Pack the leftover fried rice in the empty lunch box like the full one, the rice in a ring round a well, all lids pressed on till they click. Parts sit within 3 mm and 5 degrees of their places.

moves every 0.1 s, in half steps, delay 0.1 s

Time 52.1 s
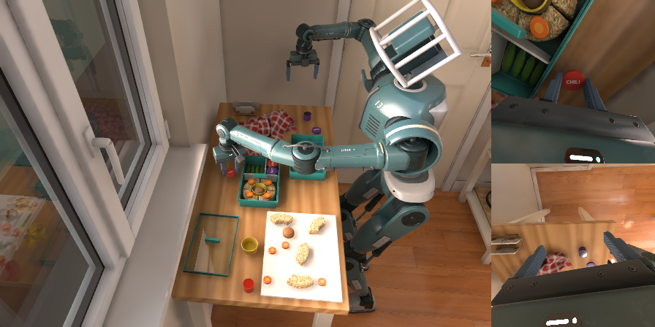C544 R556736633500600500600500509110e625694659 L476761511500600500405500470040e539703470

L511470408500514500500
L516490381500516498500
L517498373500516498500
L519502373500518498500
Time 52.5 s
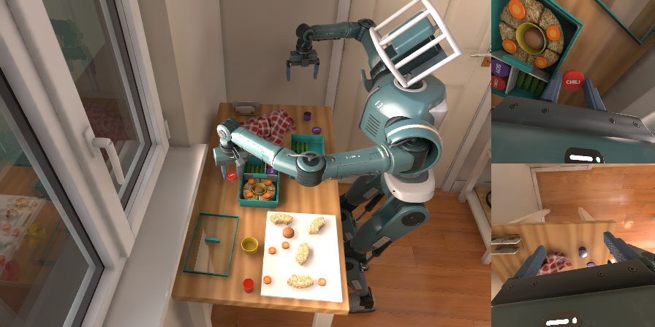C544 R556736632500600500600500509110e624694659 L478754494499600500402499478040e540702452

L519502371500518498500
L519502373500518498500
L517500373500518500500
L517500371500518500500
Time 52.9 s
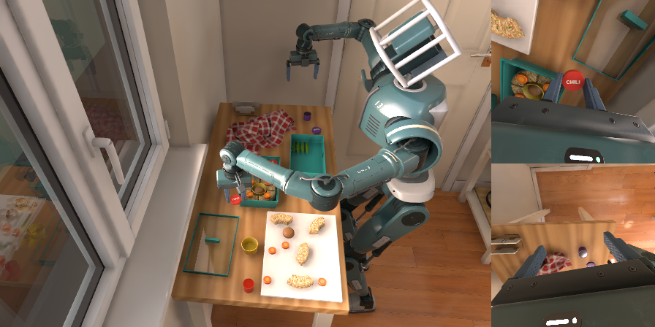C544 R556736632500600500600500509110e625694659 L484755462500600500400500494040e551702426

L517500369500518500500
L517502371500516498500
L517502371500516498500
L517500373500518500500
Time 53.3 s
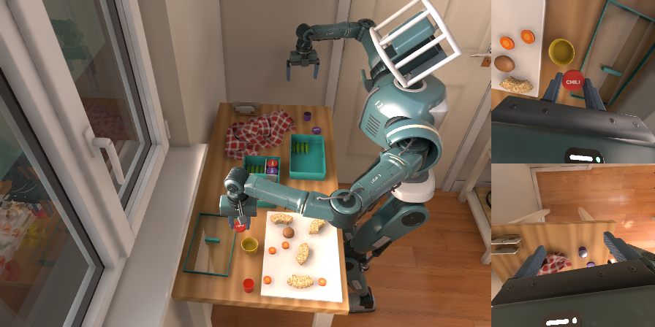C544 R556736632500600500600500509110e625694659 L487755437500600500400500505040e558702417

L517500371500518500500
L517500375500518500500
L515502387500516500500
L511508420498512500500
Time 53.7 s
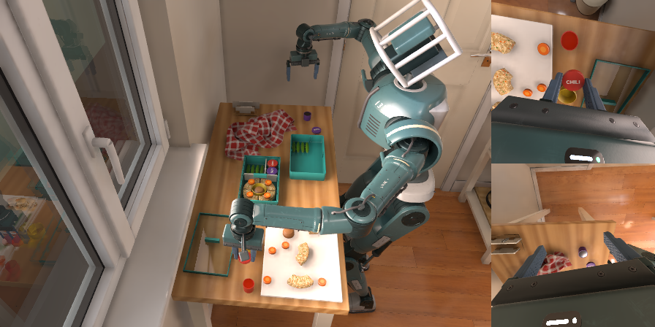C544 R556736632500600500600500509110e625694659 L492755405500600501402500520040e566702409

L505516459498506500500
L502512484
L500504496500502500500
hold
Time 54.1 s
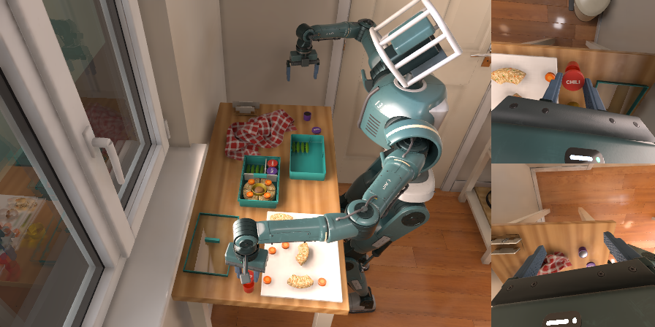C544 R556736633500600500600500509110e625694659 L493757396500600500403500524040e567702409

hold
L500500502
hold
hold
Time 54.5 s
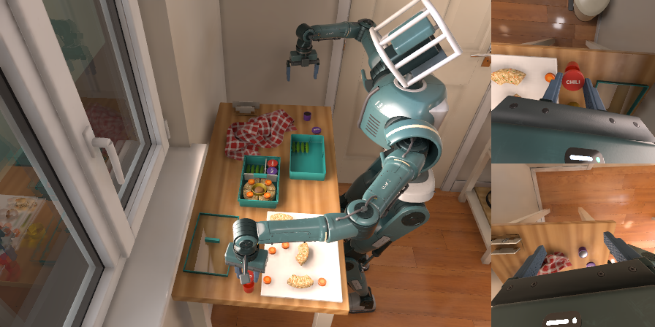C544 R556736633500600500600500509110e624694659 L493757397500600500403500525040e567702409

hold
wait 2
L500512500497500492500
L498524500494500487500
L496528500494500485500
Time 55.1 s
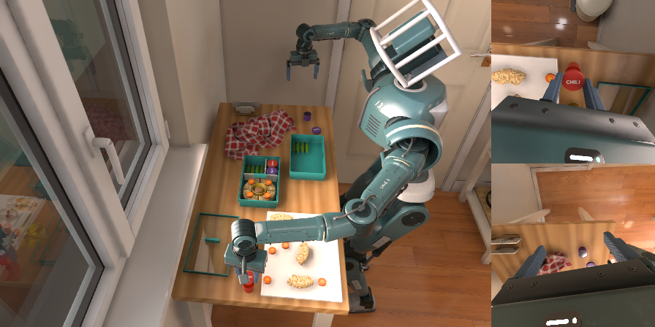C544 R557736632500600500600500509110e624694659 L493759397504600499403504525040e565703410

L498524500496500486500
L500522500497500488500
L500518500497500490500
L504510500497500494500
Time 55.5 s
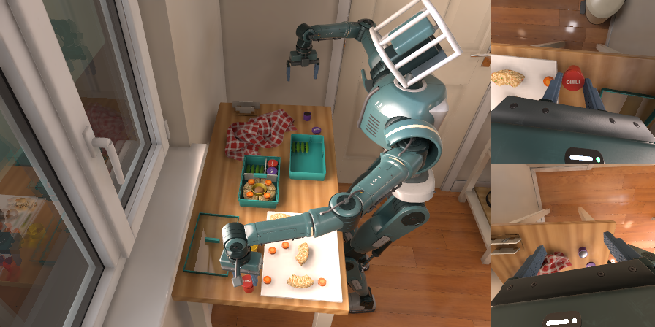C544 R556736632500600500600500509110e624694659 L493764397514599496404514525040e558704417

L508506497
L506506497503500512500
L502506500507500523500
L502504500507498521500
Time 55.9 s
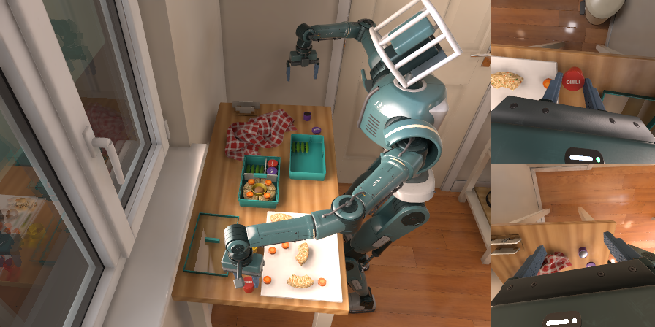C544 R556736633500600500600500509110e625694659 L494766396510599496404510525040e560705415

L500504502506500515500
hold
L498502500502500502500
hold
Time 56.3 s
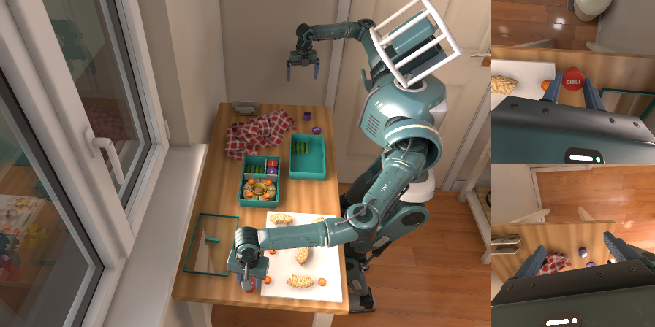C544 R556736633500600500600500509110e625694659 L494766396500600500403500525040e567706408

L500502500
L500502500500500500510
L500502500500500500507
hold
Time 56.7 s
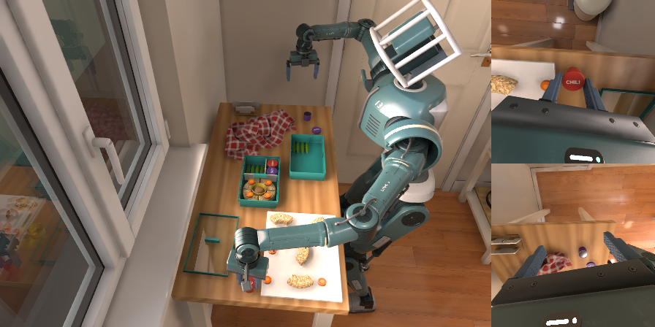C544 R556736633500600500600500509110e625694659 L494766396500600500403500525047e567706408

hold
L500498500
L500490500
L500484500500496500500
L500484498500472500500
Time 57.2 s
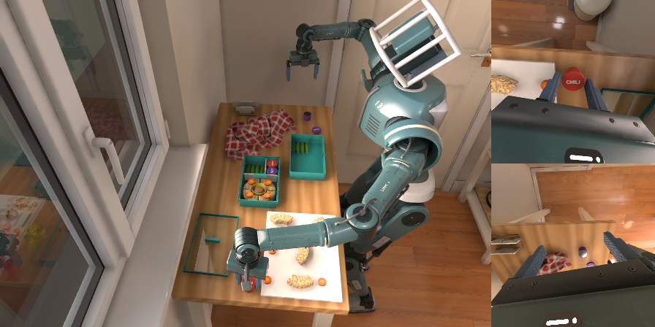C544 R556736632500600500600500509110e624694659 L494765396500600500403500524047e567705408

L500486498500450500496
L500492498500462500500
L502498500500488500496
hold
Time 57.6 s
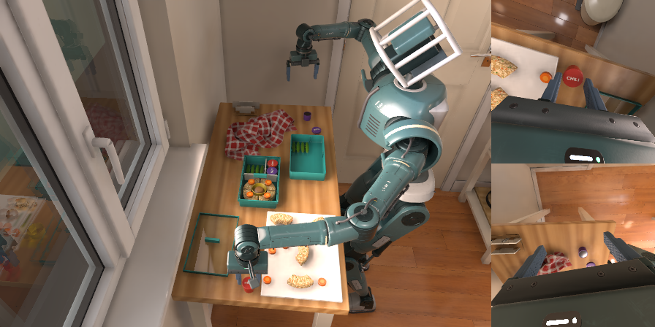C544 R556736633500600500600500509110e624694659 L494763396500600500400500499039e567705408

L500500500500500500496
hold
L500500500500500500496
hold
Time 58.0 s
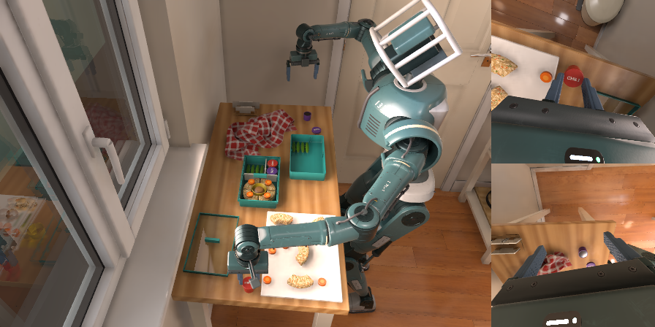C544 R556736633500600500600500509110e624694659 L494763396500600500400500499035e567705408

L500500500500500500496
hold
L500500500500500500496
hold
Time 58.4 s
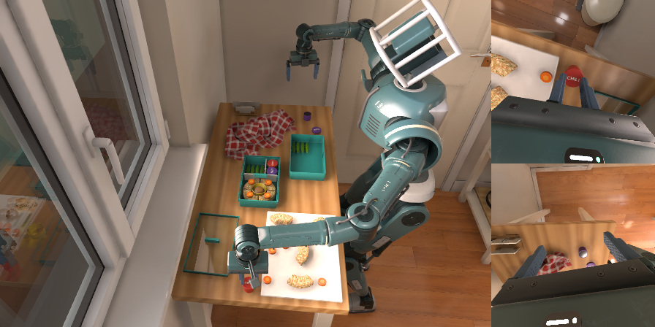C544 R556736633500600500600500509110e624694659 L494763396500600500400500499023e567705408

L500500500500500500496
hold
L500502498500500500497
L500506500
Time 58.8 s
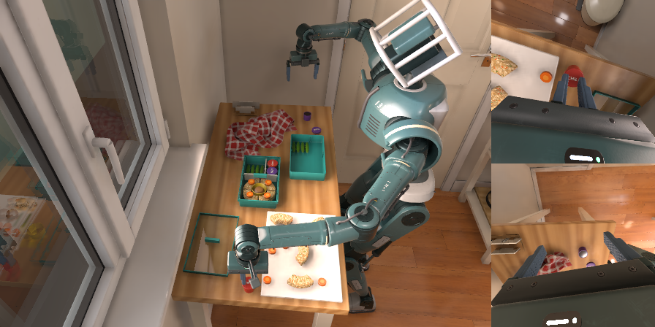C544 R556736633500600500600500509110e624694659 L494763396500600500400500499016e567705408

L500512500
L500514500
L500516500
L500522500
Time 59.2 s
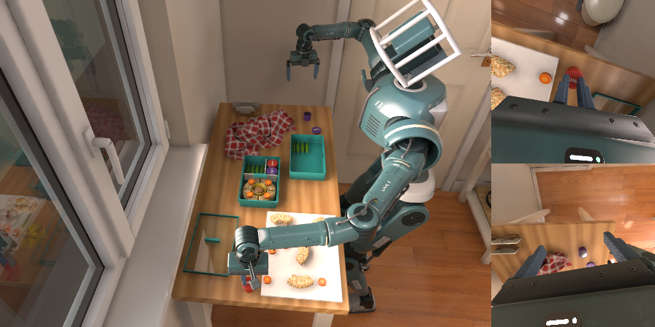C544 R557736633500600500600500509110e624694659 L494764396499600500400499499016e567705408

L500528500
L500532500
L500536500
hold
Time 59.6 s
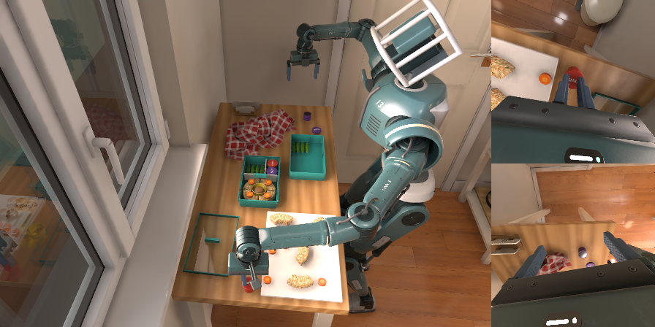C544 R557736633500600500600500509110e624694659 L494764396498600500400498499016e567706408

hold
L500522500
L500508500
L500498500
L500492500500500500532
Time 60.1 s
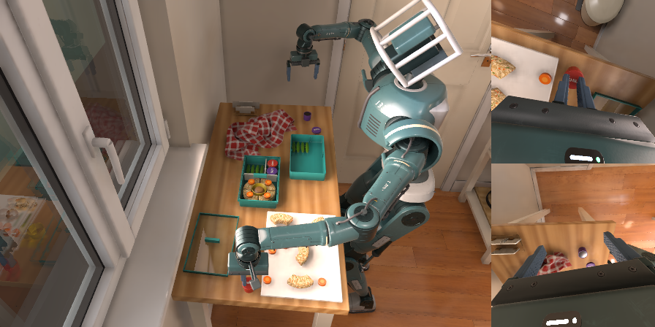C544 R557736633500600500600500509110e625694659 L494764396500600500400500499016e567705408

hold
hold
hold
L500500500
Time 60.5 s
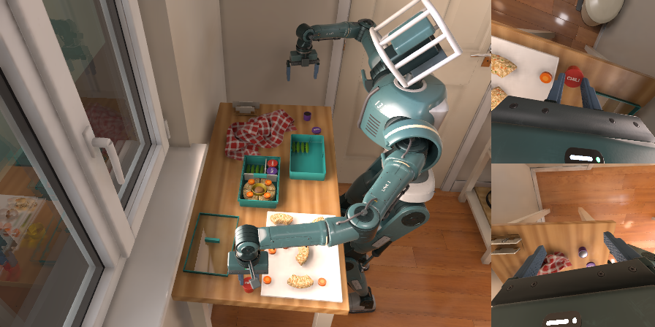C544 R556736633500600500600500509110e624694659 L494763396500600500400500499040e567705408

hold
L500502500
L500510500
L500518500
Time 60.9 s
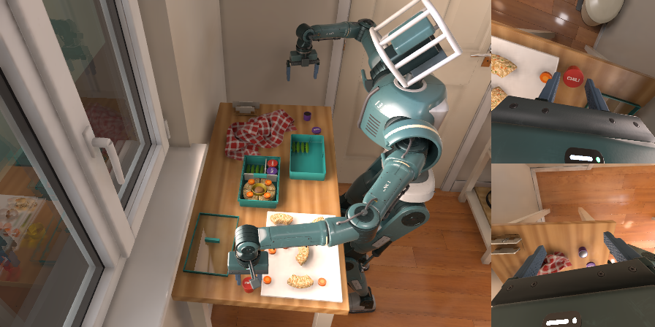C544 R556736633500600500600500509110e624694659 L494763396499600500400499499048e568705408

L500516500
L498510500
hold
hold
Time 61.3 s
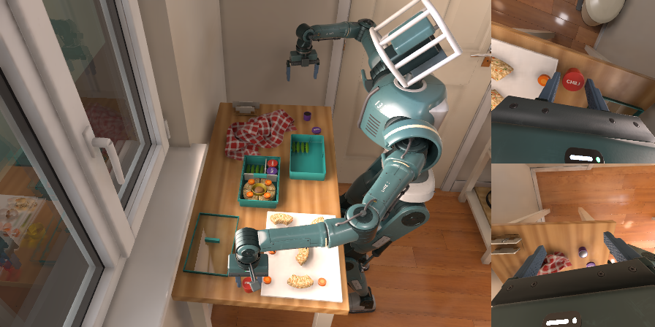C544 R556736632500600500600500509110e624694659 L494766396500600500400500499048e567706408

L500500502500500500496
hold
L500500500500500500496
L500500498500500500496
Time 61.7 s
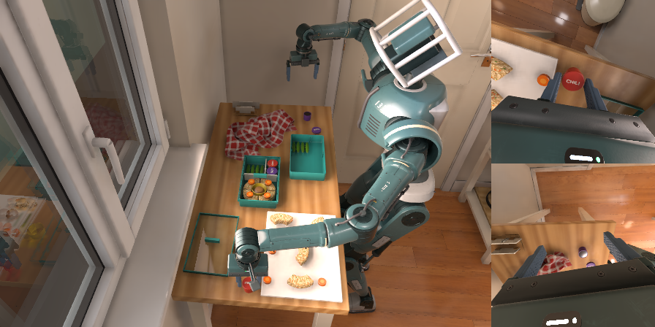C544 R556736633500600500600500509110e625694659 L494766396500600500400500499042e567706408

L500500500500500500496
L500500500500502500496
L500496500
L500482500500500500496
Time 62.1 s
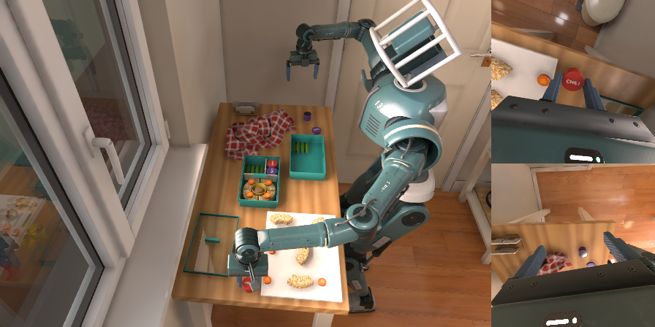C544 R556736633500600500600500509110e625694659 L494766396500600500400500500040e567706408

L500462500500500500505
L502436502
L505422507498502500500
L515434528498508500500
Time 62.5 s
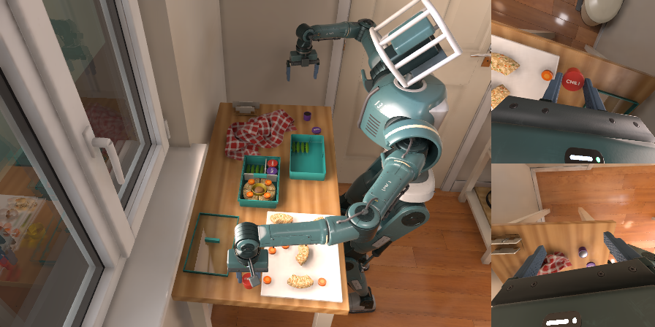C544 R556736632500600500600500509110e624694659 L494758396500600500400500500040e568703408

L527460555500516498500
L535482576500524498500
L543496590502528500500
L546502597502530500500
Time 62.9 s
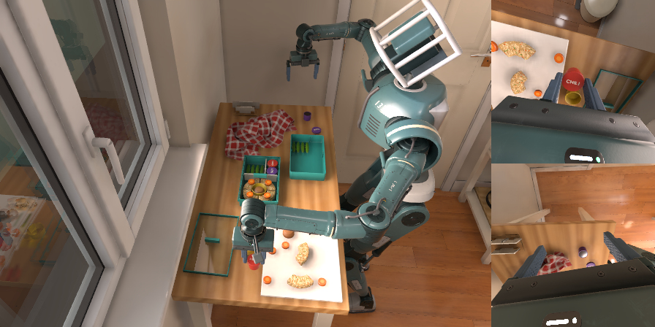C544 R556736632500600500600500509110e624694659 L500748410500600499401500515040e575701403

L546502595502528500500e519496488
L546502597502528498500
L544500597500530498500
L544500597500530500500
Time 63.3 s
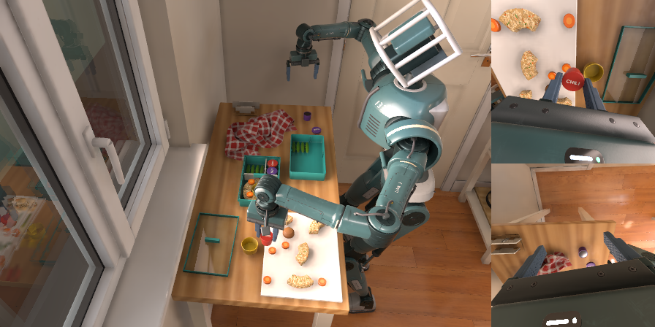C544 R556736632500600500600500509110e624694659 L510748432500600500407500536040e577701401

L544500597502530500500
L546502597502530500500
L543502593500528498500
L544500597500530498500
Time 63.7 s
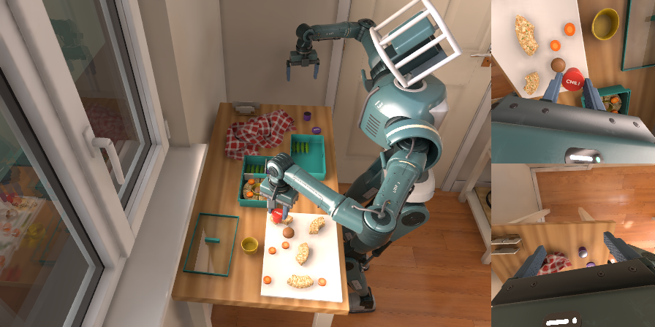C544 R556736633500600500600500509110e624694659 L518748451499600500416499554040e574701403

L544500597500530500500e461494527
L544500595500528500500e458496533
L544500595502528500500e453504542
L544500595502530500500e448502553
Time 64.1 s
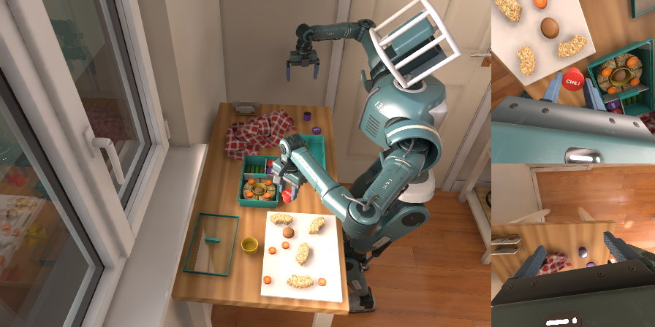C544 R556736633500600500600500509110e624694659 L528748472499600499430500571040e565701409

L544500595500530500500e446500557
L544500597500530500500e444500567
L544502595500528500500
L543500593500528500500
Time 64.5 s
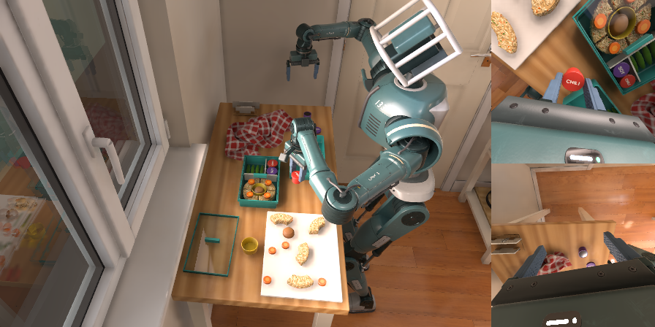C544 R557736633500600500600500509110e624695659 L539749497499600500450500587040e551702427

L544498595500530500500
L544500595502530500500
L544500597502528500500
L544500597500528500500
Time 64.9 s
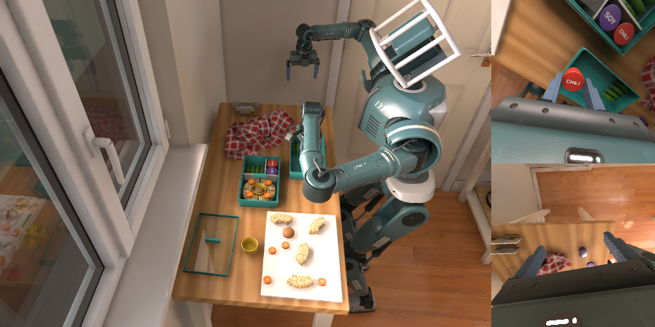C544 R556736633500600500600500509110e624695659 L549748518499600500471500596040e541702448

L544500595500530500500
L544500595500530500500
L543502593502528500500
L541506590502526498500
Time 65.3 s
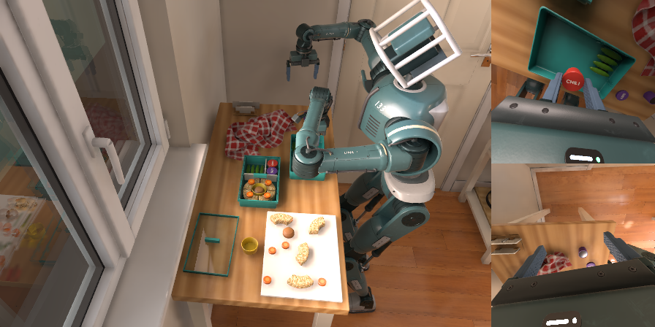C544 R556736633500600500600500509110e624695659 L557748537499600500490500600040e539701466

L535512576500524498500
L522524550500516500500
L509530521
L500520504
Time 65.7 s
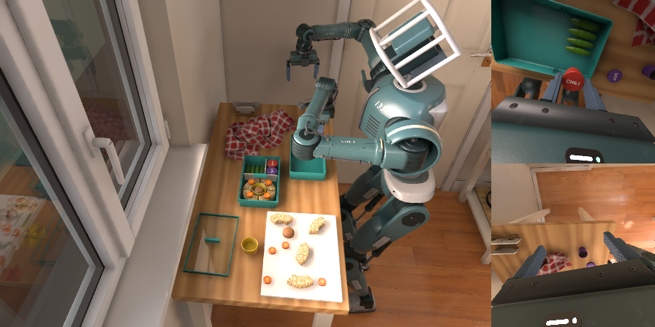C544 R556736633500600500600500509110e624695659 L564752554500600500508500600040e540703485

hold
L500500500
hold
hold
hold
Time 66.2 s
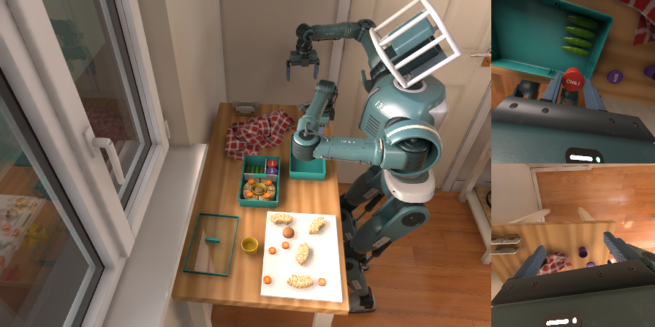C544 R556736633500600500600500509110e624695659 L564754554500600500507500600040e540703484

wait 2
L498514502502502500500
L498530504502502498500
L498542504
L500544502
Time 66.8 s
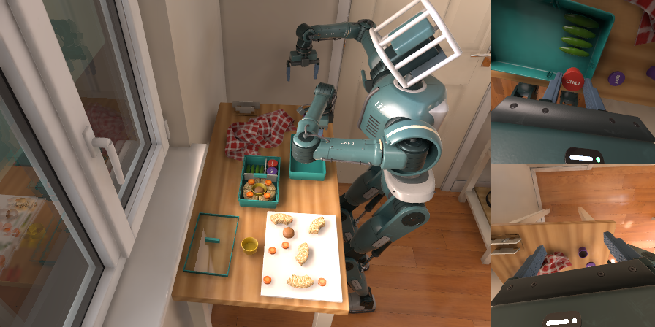C544 R556736633500600500600500509110e624695659 L564760555501600501508499600040e541706484

L500534502
L500522500
L500512500
hold
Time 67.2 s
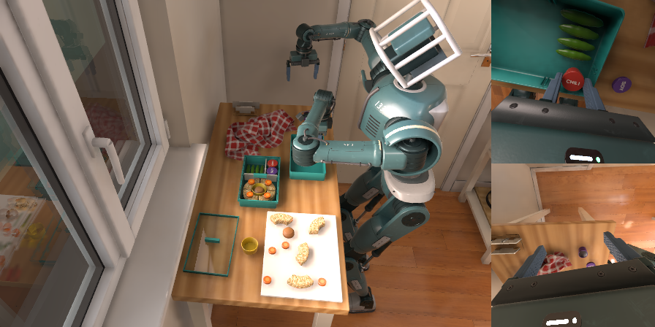C544 R556736633500600500600500509110e624695659 L564765555501600501508499600040e541709484

hold
L500500500500500500510
L500500500500500500506
hold
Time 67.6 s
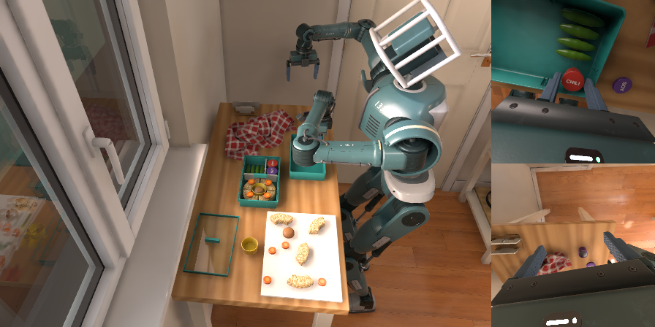C544 R556736633500600500600500509110e624695659 L564765555501600501508499600049e541709484

hold
L500498500
L500492500
L500486500
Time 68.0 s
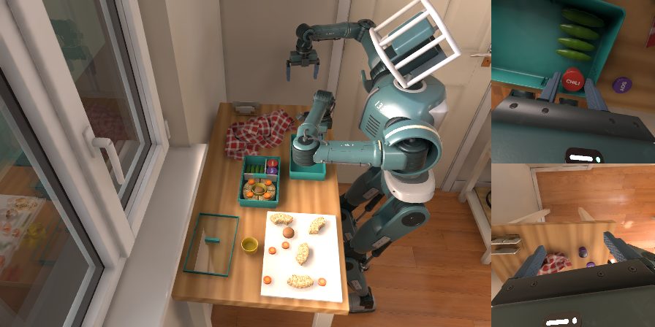C544 R556736633500600500600500509110e624695659 L564765555501600501508499600046e541709484

L500482500
L500482498500500500460
L499488488500500500460
L497496476500500500460
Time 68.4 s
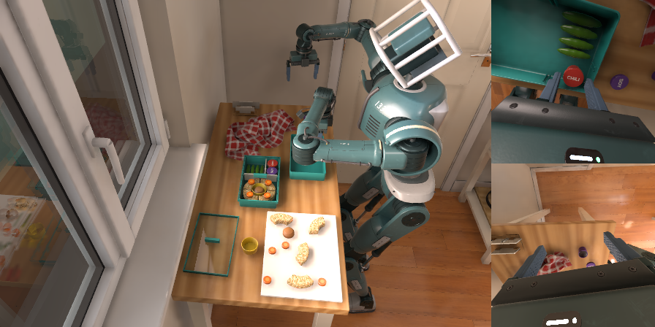C544 R556736633500600500600500509110e624695659 L564761554501600501508499600037e540707483

L496500470500500500463
L496502466
L497510472
L498518482
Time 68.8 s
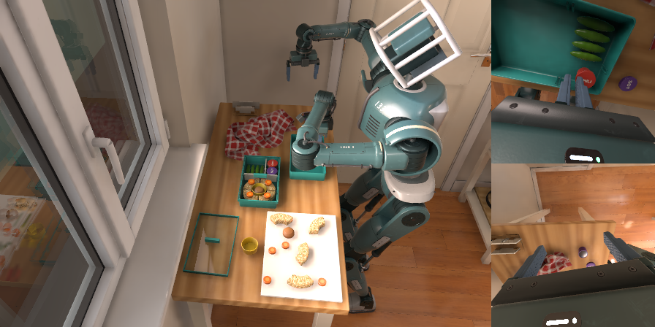C544 R556736632500600500600500509110e624695659 L563761548501600501508499600006e540707478

L499522494
L500522504
L502514514
L502504520
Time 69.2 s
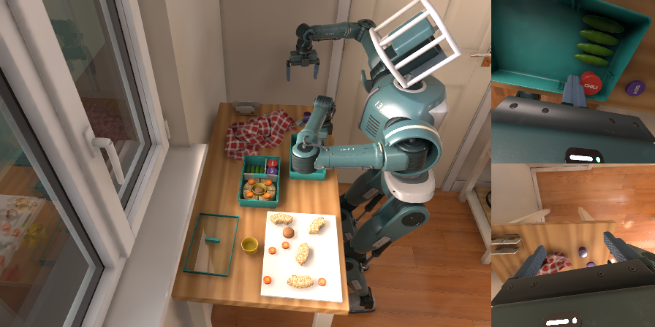C544 R556736632500600500600500509110e624695659 L563766547501600501508499600000e540710477

L502500518
L501500512
L501500508
L501500506
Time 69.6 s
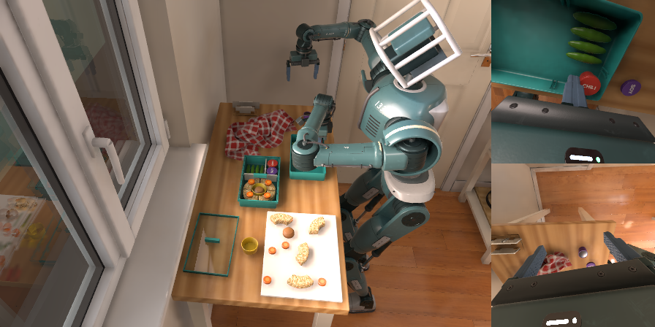C544 R556736633500600500600500509110e624695659 L564766550501600501508499600000e540710480

hold
hold
hold
R504506485500514500460 L500492498
R508512467500530500460 L499482494
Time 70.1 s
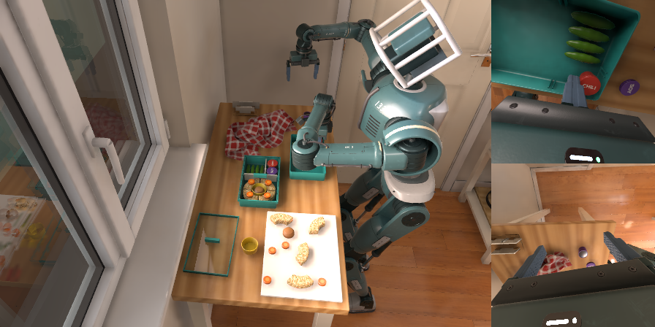C544 R556736632500600500600500509110e624695659 L564766551501600501508499600000e540710480

R514518446500548500460 L499468494
R518524429500564502460 L499456492500498500500
R520528419500574502464 L492450471500490500500
R524530415500578500500e469482496 L485454439500480500500
